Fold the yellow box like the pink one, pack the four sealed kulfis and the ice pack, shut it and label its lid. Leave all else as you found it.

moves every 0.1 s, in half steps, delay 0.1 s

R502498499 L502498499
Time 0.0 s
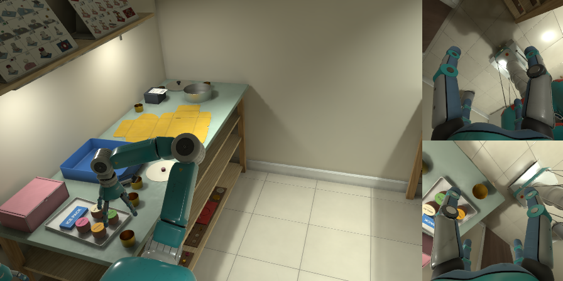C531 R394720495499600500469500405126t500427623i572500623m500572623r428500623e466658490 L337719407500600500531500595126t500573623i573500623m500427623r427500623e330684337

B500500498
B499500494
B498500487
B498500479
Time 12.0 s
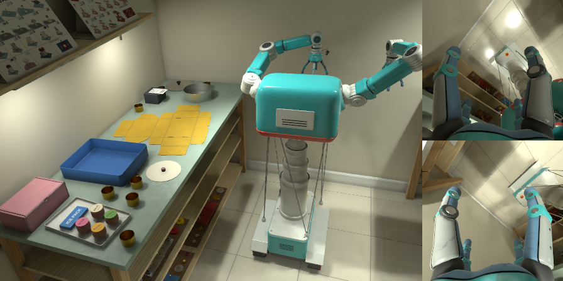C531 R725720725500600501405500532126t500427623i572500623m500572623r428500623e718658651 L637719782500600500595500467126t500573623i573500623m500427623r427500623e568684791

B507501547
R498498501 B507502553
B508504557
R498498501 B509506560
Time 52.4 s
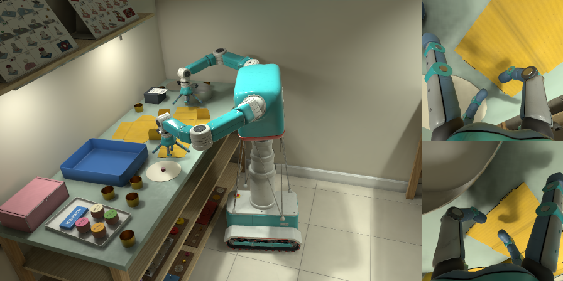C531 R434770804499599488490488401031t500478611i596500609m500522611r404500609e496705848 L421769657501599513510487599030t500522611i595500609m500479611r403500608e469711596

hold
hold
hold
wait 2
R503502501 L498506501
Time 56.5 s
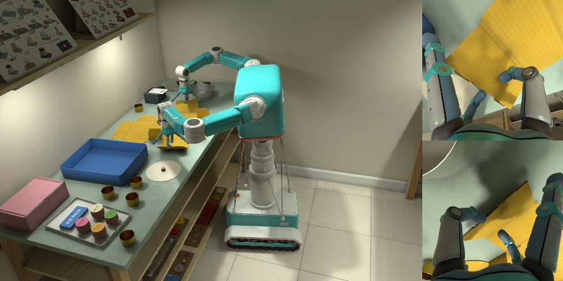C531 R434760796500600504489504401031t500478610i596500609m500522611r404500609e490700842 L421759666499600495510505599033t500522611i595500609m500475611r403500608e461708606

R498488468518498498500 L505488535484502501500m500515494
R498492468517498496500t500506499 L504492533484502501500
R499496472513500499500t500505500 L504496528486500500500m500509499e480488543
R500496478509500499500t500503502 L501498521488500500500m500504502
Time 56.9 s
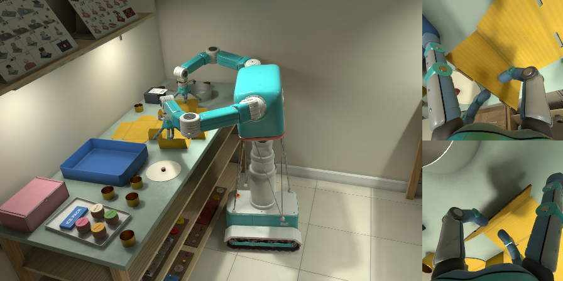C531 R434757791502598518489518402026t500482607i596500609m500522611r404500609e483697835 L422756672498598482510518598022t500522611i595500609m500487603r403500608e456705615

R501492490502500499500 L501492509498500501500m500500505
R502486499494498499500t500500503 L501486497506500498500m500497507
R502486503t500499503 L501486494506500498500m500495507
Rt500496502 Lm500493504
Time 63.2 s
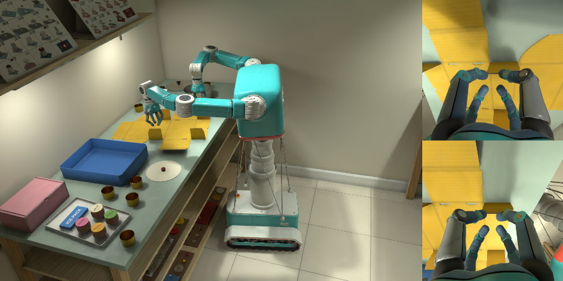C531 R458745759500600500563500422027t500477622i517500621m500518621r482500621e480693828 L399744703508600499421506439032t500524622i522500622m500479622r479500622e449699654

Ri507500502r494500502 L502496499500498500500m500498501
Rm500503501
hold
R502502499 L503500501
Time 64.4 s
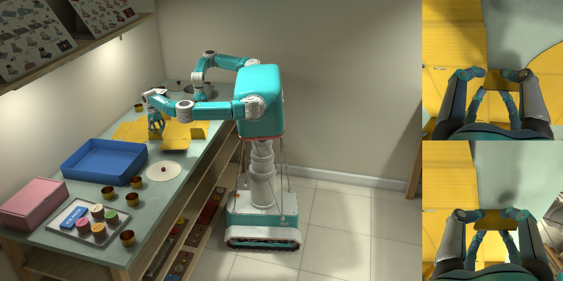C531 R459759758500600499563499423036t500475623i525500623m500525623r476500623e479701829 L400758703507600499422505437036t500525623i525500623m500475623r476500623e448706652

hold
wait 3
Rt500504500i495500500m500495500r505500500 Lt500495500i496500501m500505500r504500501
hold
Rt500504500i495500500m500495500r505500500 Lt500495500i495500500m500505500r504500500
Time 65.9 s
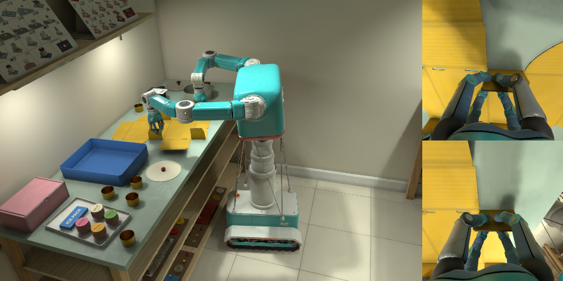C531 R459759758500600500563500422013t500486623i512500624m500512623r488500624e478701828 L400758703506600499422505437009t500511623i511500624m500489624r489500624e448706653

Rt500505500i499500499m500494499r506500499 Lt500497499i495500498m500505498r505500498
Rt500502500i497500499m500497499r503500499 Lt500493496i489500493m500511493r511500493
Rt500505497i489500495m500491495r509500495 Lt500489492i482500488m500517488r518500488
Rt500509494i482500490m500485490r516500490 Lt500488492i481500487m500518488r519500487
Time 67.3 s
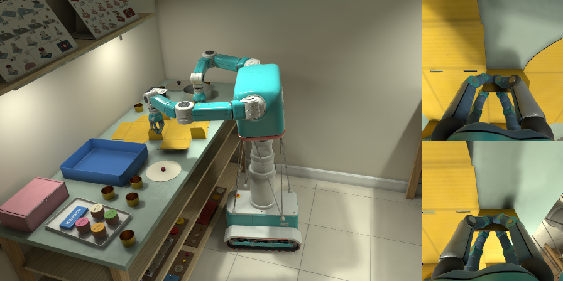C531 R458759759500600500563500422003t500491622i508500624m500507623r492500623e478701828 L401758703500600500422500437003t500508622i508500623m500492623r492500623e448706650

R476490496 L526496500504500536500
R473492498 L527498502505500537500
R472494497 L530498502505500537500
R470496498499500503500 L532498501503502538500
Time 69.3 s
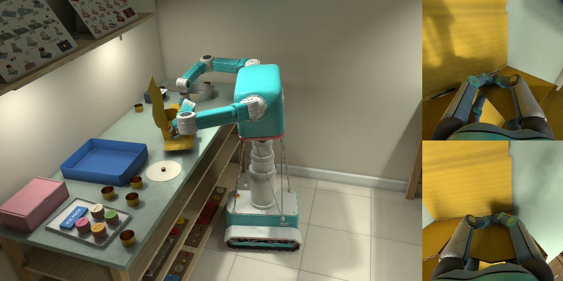C531 R436767759499600500563501422000t500492621i510500624m500506622r492500623e474706821 L420767701450587505433465435005t500509622i506500622m500490624r493500622e451709627

hold
Li484500490m500519488r516500490
hold
L498516501t500490495i486500491m500518489r515500492
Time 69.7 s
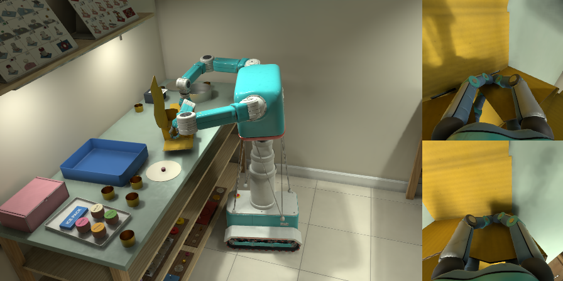C531 R436767759499600500563501422000t500492621i510500624m500506622r492500623e474706821 L420768701451587505432465435005t500509622i506500622m500490624r493500622e451709627

L498522501t500492496i488500493m500515491r512500493
L498526501t500493497i490500495m500513493r510500495
L498528501t500494498i492500496m500511494r508500496
L498530501t500495498i493500496r507500496
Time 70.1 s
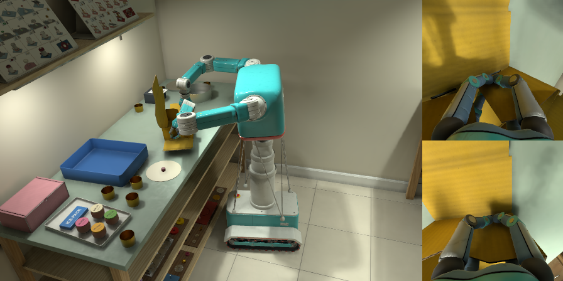C531 R436767759499600500563501422000t500492621i510500624m500506622r492500623e474706821 L420768701452587505432466435006t500509622i506500622m500490624r493500622e451709627

R504512500 Li494500497m500510495r507500497
L497524499t500495498m500509495r506500497
Lt500496498i495500497
Lr506500497
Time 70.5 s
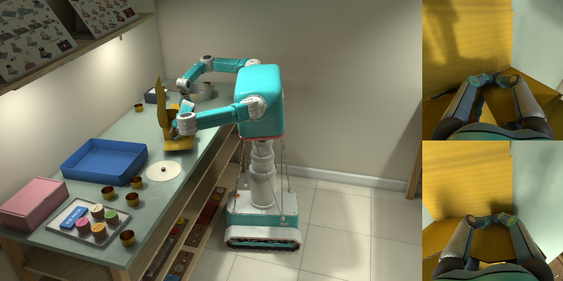C531 R436767759499600500563501422000t500492621i510500624m500506622r492500623e474706821 L420769702454588505431468435007t500509622i507500622m500489624r492500622e451710627

hold
Li495500498m500509496
R498498501500500500500 Lt500496499
hold
R499500498
hold
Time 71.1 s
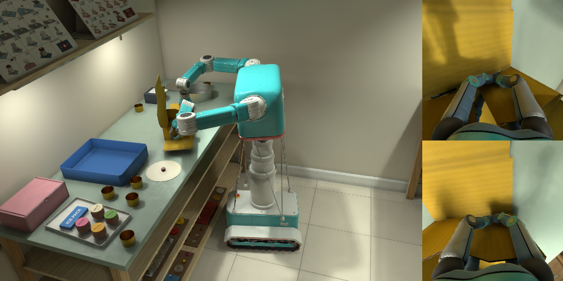C531 R436767760499600500563501423000t500492622i510500624m500506622r492500623e474706821 L420769702454589505431468435007t500509623i507500622m500489624r492500622e451710627

R498498501500500500500
hold
hold
R499500498
Ri481500489m500484490r518500489
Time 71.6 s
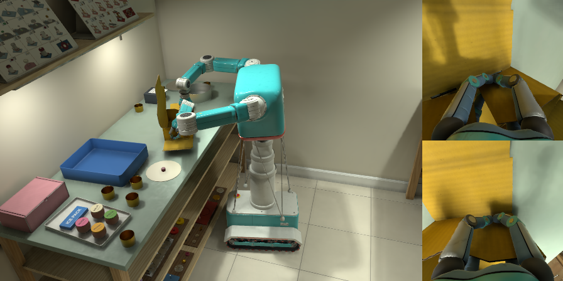C531 R436767760500600500563500423000t500492622i509500624m500506622r492500623e474706821 L420769702454588505431468435007t500509623i507500622m500489624r492500623e451710627

R501502497t500505497i490500495m500492495r509500495 Lr505500497
R503508498t500499500i500500501m500501500r500500499
R503510498t500498500i501500500m500502500r498500500 L499524498
Rt500497500i503500500m500503500r498500500
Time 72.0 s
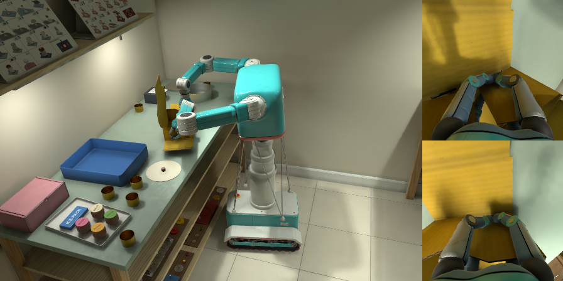C531 R437767759499600500563501423002t500491622i510500624m500507622r491500624e474706821 L420769702454588505431468435007t500509623i507500622m500489624r492500622e451710627

Rt500496500i504500499m500503500r497500500
R503504501t500491500i509500499m500511500r490500499
Rt500483501i519500498m500519500r480500498
Rt500477501i525500498m500525500r475500499
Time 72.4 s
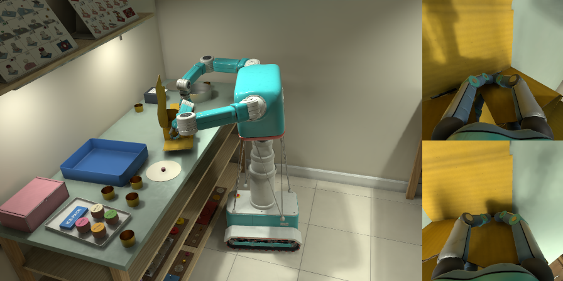C531 R437768759499600500563501423013t500486622i515500623m500512622r487500623e474707821 L420769702454589505431468435007t500509623i507500622m500489624r492500622e451710627

Rt500474501i526500500m500527501r473500500
Rt500475501i524500501m500527501r475500501
Rt500484500
Rm500512499
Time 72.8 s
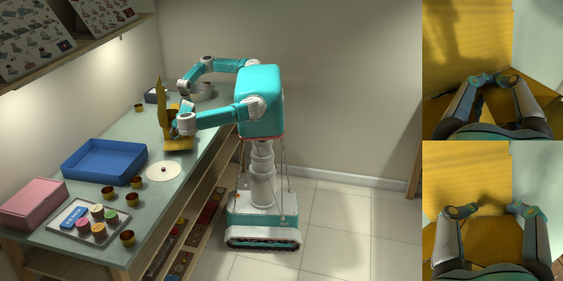C531 R437768759499600500563501423072t500456624i543500623m500541624r457500623e474707821 L420769702454589505431468435007t500509623i507500622m500489624r492500622e451710627

Rm500508499
Rm500507499
R497480499m500506499
R494450499
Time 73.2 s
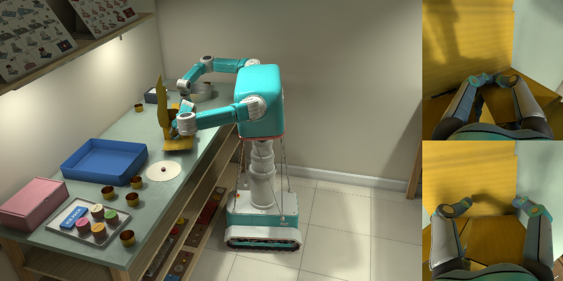C531 R437768760499600500563501422090t500448623i551500623m500551623r449500623e474707821 L420769702454589506431468435006t500509623i507500622m500489624r492500622e451710627

R492422503m500502500
R490408511m500498501
R490424537496500500500
R494460573490500499500m500497500 L498524497
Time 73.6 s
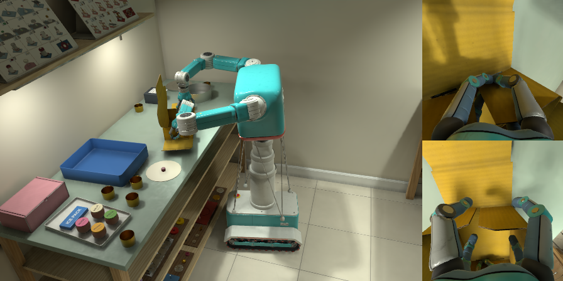C531 R436754760499600500563501423093t500448623i551500623m500555623r449500623e475700822 L420769702454589506431468435006t500509623i507500622m500489624r492500622e451710627

R499494595487500499500e551500579
R499510603487500501500
R500516600487500501500
R500518600487500501500
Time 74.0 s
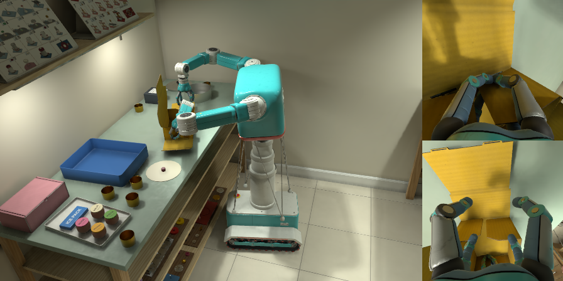C531 R435750778499600492563494423090t500448623i551500623m500552623r449500623e485699836 L420769702455589506430469435006t500509623i507500622m500489624r492500622e451710627

R501516587489500502500
R500512567493500500500
R499506539496500500500
R498502515
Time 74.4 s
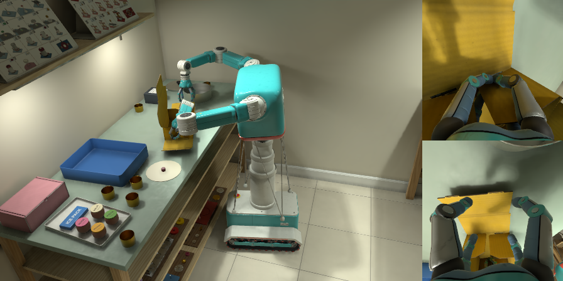C531 R436754797498599484563489423090t500448623i551500623m500552623r449500623e496702848 L420769702454589506430468435006t500509623i507500622m500489624r492500622e451710627

hold
hold
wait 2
R497500499
hold
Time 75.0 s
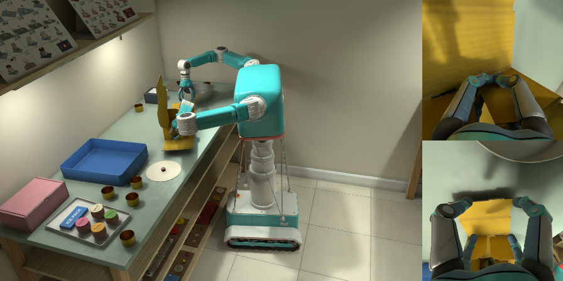C531 R436754799497598483563488423090t500448623i551500623m500552623r449500623e497702849 L420769702455589506430469435006t500509623i507500622m500489624r492500622e451710627

R497500499
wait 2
R494504499499498498500
R469530501499488498500
R447558503499480498500
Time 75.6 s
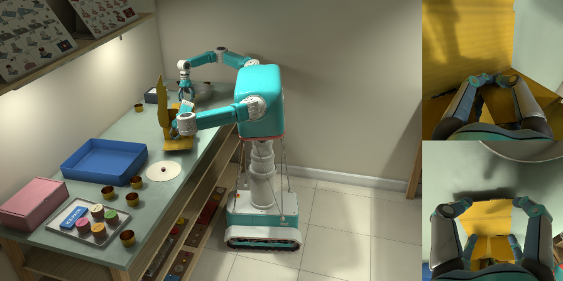C531 R435755799498598483564488424090t500448623i551500623m500552623r449500623e496703848 L420769702455589506430469435006t500509623i507500622m500489624r492500622e451710627

R458564501494484499500e473534477
R483552492488494500500e493528493
R498526468479500501500e500524500
R500504441471500499500
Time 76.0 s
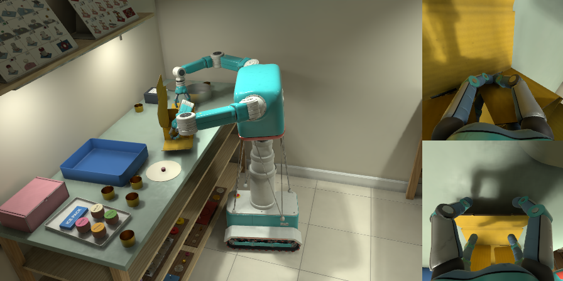C531 R428767798501598478571484431090t500448623i551500623m500552623r449500623e491709844 L420769702455589506430469435006t500509623i507500622m500489624r492500622e451709627

R500492433469500501500 L498524497
R501490438471502499500
R502494447476500499500
R500492460481500500500t500501500
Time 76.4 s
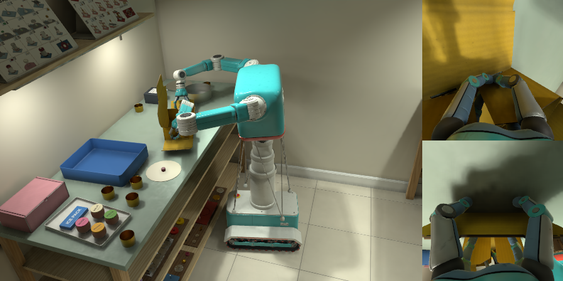C531 R427767787500592461571472435091t500448623i552500623m500552623r449500623e491714843 L420769702455589506430469435006t500509623i507500622m500489624r492500622e451710627

R500482474488500500500
R499470484
R499458484
R499450477
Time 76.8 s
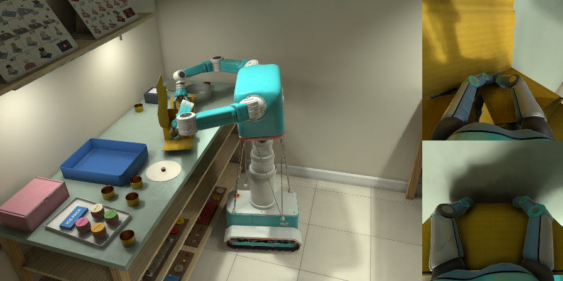C531 R428763779500586450571464439090t500448623i552500623m500552623r449500623e490716842 L420769702455589506430469435006t500509623i507500622m500489624r492500622e451710627

R498448468504500500500i499500500e483470485
R499450458507500500500e480466480
R499456451510500501500i498500500e477468475
R500462448509500499500e473474470
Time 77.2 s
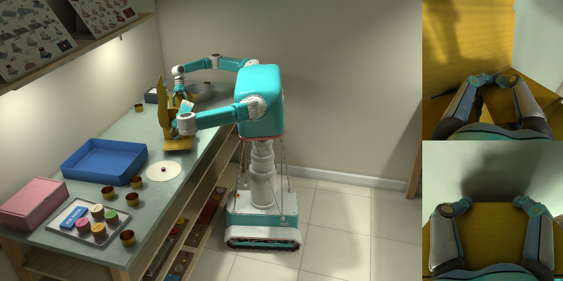C531 R428753773500588452570466438091t500448623i553500623m500552623r449500623e487710840 L420769702455589506430469435006t500509623i507500622m500489624r492500622e451710627

R499468443507500500500i498500500e474478467
R500474445506500498500i498500500
R500482452504498500500
R498490468504500500500t500502500i498500500
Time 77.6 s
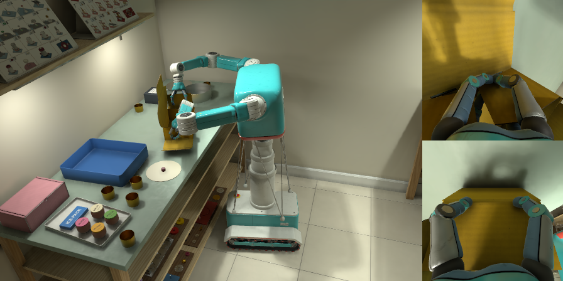C531 R428746762500590457570470436091t500448623i552500623m500552623r449500623e481705833 L420769702455589506430468435006t500509623i507500622m500489624r492500622e451709627

R498488504500500500500 L498526497
R498484542
R498480575496500500500i499500500 L498524497
R498478589496500500500i501500500
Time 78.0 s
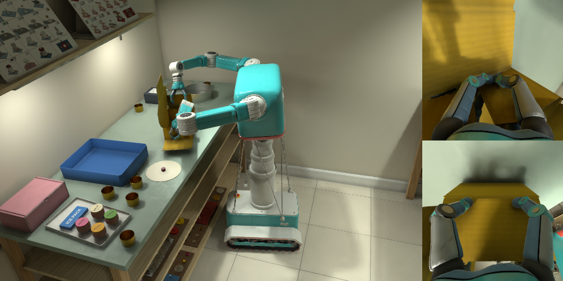C531 R428743762501591458571470436090t500449623i551500623m500552623r448500623e481703832 L420769702455589506430469435006t500509623i507500622m500489624r492500622e451709627

R499478598e543492549
R498484601t500499500e538488540
R496492602e537492536
R496502602
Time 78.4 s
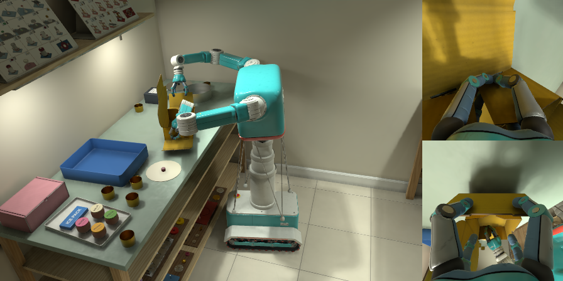C531 R428739783500590456571469436089t500449623i551500623m500552623r448500623e489702842 L420769702455589506430469435006t500509623i507500622m500489624r492500622e451710627

R498506601
R498506594
R499504558500500500500
R499500520
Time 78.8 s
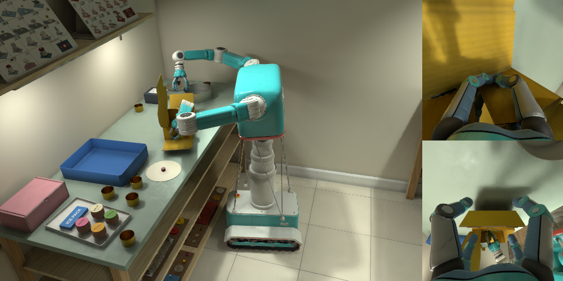C531 R428740804500590456571469437090t500448623i552500623m500552623r448500623e496702848 L420769702455589506430469435006t500509623i507500622m500489624r492500622e451710627

hold
hold
R500524496
R500550493
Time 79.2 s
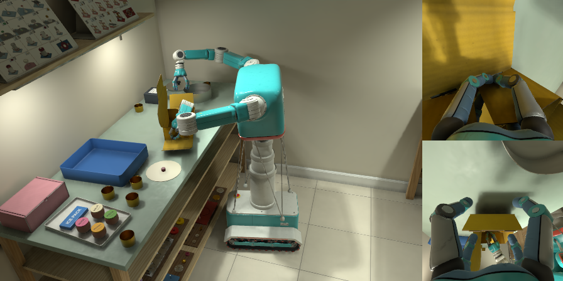C531 R428740807500590456571469437090t500448623i552500623m500552623r448500623e497703848 L420769702455589506430469435006t500509623i507500622m500489624r492500622e451710627

R500566486
R499564472e496524498
R499544446e486516490
R500520426e480510484
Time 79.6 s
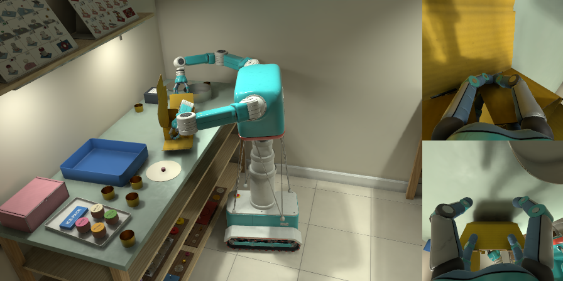C531 R428753804500590456571469437090t500448623i552500623m500552623r448500623e497708848 L420769702455589506430469435006t500509623i507500622m500489624r492500622e451710627

R499510427e482508483
R500510441e483506485
R499494446
R500476448503500501500
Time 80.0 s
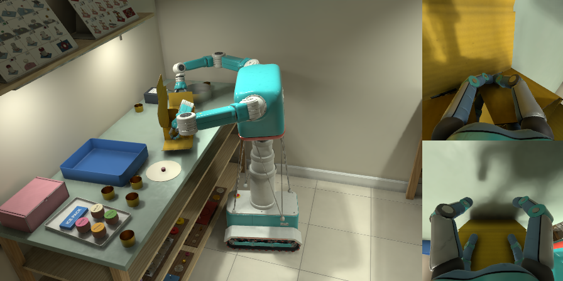C531 R428757789500590456571469436090t500448623i552500623m500552623r449500623e492710845 L420769702455589506430469435006t500509623i507500622m500489624r492500622e451710627

R499466443
R501468442
R500474441
R499480439
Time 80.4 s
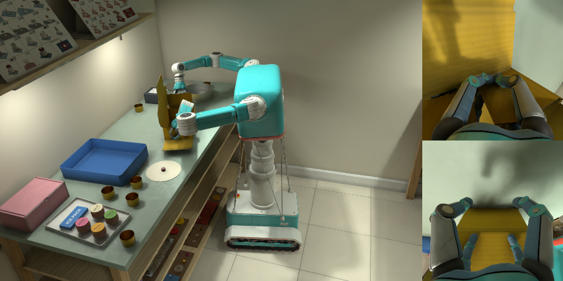C531 R428751778500591458571470436090t500448623i552500623m500552623r449500623e488708841 L420769702455589506430469435006t500509623i507500622m500489624r492500622e451710627

R501490438r498500499
R499498439e475494468
R501504442
R500506448r497500500
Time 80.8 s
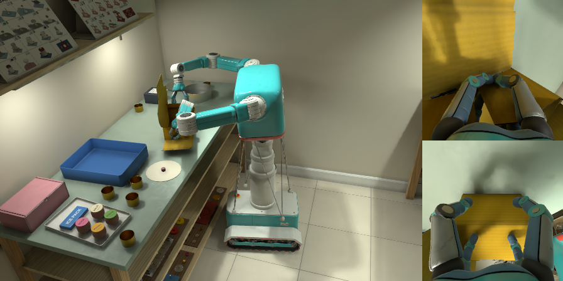C531 R427749765500590457571470436090t500448623i552500623m500551623r450500623e483706834 L420769702455589506430469435006t500509623i507500623m500489624r492500622e451710627

R500510460
R499508472
R499506487m500501501r500500501
hold
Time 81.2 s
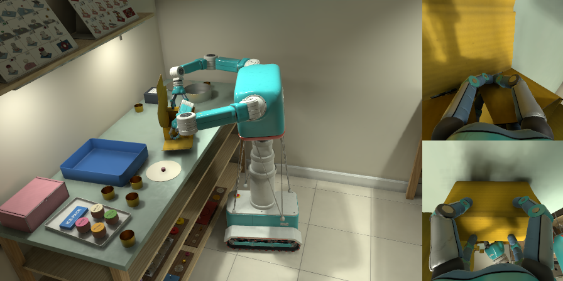C531 R428750756500590457571470436090t500448623i552500623m500551623r447500623e479707830 L420769702455589506430469435006t500509623i507500622m500489624r492500622e451710627

Rr501500500
hold
R500502500504500500500t500504500i495500500m500497500r504500500
R499510498514500500500t500512500i488500500m500489500r512500500
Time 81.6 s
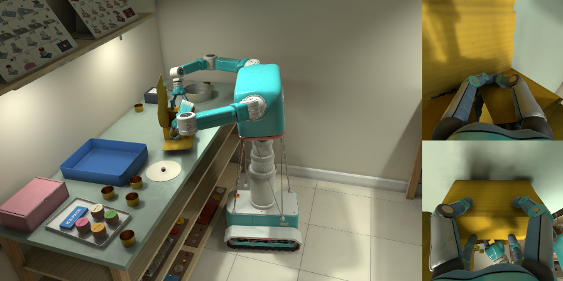C531 R427750756500590457571470436091t500448623i552500623m500552623r448500623e479707829 L420769702455589506430469435006t500509623i507500623m500489624r492500622e451710627

R499520498526500500500i488500500r512500500
R499524498531502499500t500499500i488500500m500488500r512500500
R499528498532500501500t500492500i502500500m500488500r512500500
R499530498532500501500t500492500m500488500r512500500
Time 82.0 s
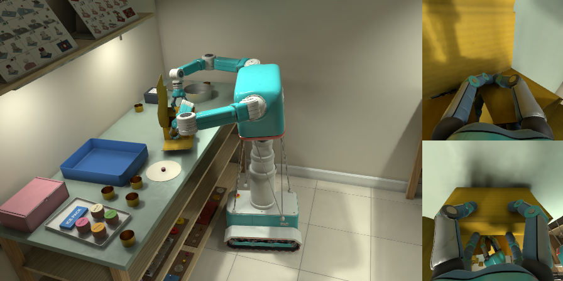C531 R428754756500596472570480432074t500457623i541500623m500543623r457500623e476705825 L420769702455589506430469435006t500509623i507500623m500489624r492500622e451710627

R500530500531500499500i505500500m500488500r512500500
R498528501529500501500t500502500i497500500m500499499r501500500
R498526504526500500500t500509500i488500499m500494498r506500498
R500524504516500499500m500495498
